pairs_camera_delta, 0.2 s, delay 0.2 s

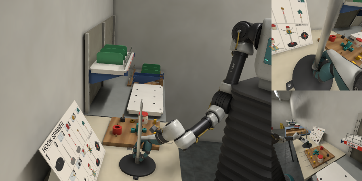R 14 307 1293, -41 91 7, -58 -32 75, 16, tips 12 32 123, 24 64 125, 7 63 126, -9 41 57, -21 40 52. Base. Camera 764, 6 -93 -35

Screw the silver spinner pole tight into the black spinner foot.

position x=+0 y=+1 z=+1 rotation rx=-0.7 ry=+8.6 rz=+3.3 grip=-16 thumb thumb_x=+8 thumb_y=+29 thumb_z=-12 index index_x=-2 index_y=-15 index_z=-5 middle middle_x=-1 middle_y=-17 middle_z=-8 ring ring_x=-1 ring_y=+1 ring_z=-1 little little_x=+0 little_y=+2 little_z=-2 | base forward=+0 left=+0 turn_left=+0.0
